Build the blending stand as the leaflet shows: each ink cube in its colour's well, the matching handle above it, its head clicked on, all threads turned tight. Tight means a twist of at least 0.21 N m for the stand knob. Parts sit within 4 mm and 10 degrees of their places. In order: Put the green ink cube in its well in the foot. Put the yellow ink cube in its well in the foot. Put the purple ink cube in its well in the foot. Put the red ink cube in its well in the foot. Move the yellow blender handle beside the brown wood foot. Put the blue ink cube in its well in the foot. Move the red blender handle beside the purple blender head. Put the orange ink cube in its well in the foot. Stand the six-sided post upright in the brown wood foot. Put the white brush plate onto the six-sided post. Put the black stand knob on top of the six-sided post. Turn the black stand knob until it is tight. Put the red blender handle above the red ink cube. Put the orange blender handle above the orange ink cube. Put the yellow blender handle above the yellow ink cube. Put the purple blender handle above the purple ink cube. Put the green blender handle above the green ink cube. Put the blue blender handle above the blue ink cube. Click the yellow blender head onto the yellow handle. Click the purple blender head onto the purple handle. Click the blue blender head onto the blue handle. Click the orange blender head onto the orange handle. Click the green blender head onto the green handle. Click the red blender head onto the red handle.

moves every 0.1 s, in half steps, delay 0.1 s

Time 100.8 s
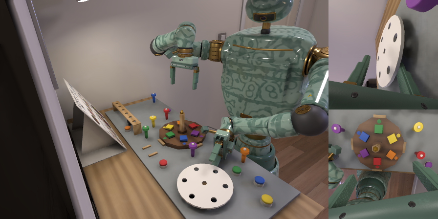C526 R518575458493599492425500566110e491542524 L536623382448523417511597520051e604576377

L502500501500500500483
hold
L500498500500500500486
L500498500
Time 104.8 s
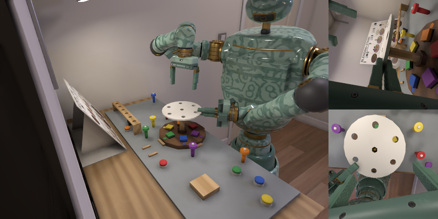C526 R518575458493599492425500566110e491542524 L533601445404501527501600502006e601555374

L502506501e507516497
hold
hold
hold
hold
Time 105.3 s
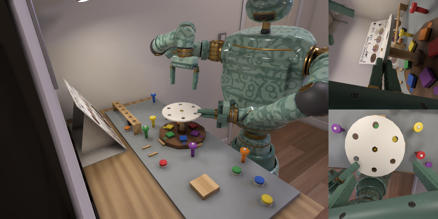C526 R518575458493599492425500566110e491542524 L533602445404501527501600501006e602558373

L502500501
L502502501499500502500e508514496
L502502501e512520494
L500504500e511518495
L500504500e506514499
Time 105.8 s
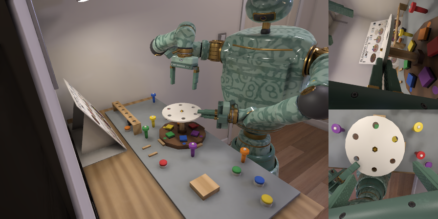C526 R518575458493599492425500566110e491542524 L533603445404500527501600501006e603560373

L500504500
L502504501
L502504501
L502502501
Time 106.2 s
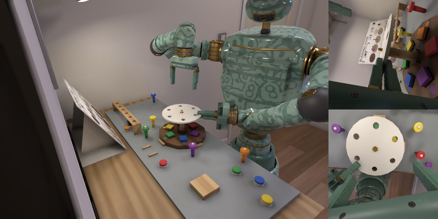C526 R518575458493599492425500566110e491542524 L533604445404500527501600501006e604562372

hold
hold
L500502500500500500525
hold
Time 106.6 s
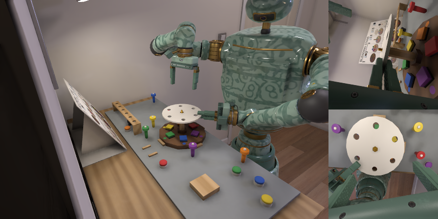C526 R518575458493599492425500566110e491542524 L533604445404499527500600501006e604563373

hold
hold
R497498501500498500500 L504498501
R474500502501492503500 L523498494e522508486
R444500503499484504500 L540500484501498498500e543516473
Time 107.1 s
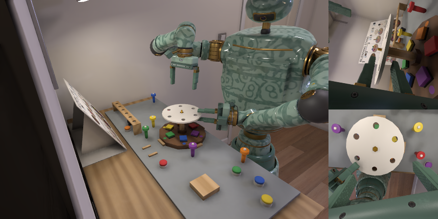C526 R518575458493599492425500566110e491542524 L533604445404500527500600501031e604563373

R417500504500476507500 L530506460504488491500e546512471
R401500507500470510460 L504512435506478485500
R398500510501464513460e501522530 L476516415509470480500
R409498513503456517460e502518526 L456516405513464475500
